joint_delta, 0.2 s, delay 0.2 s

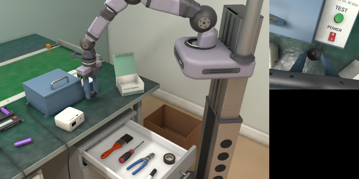R joints 12 65 78 -1 36 26, 546 -106 801, 1 -1 -100, -61 -79 0, 48. Torso joints 885. Camera 405 1030 1512, -6 -85 -52, -100 7 0

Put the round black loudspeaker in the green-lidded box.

R530359642497502569496
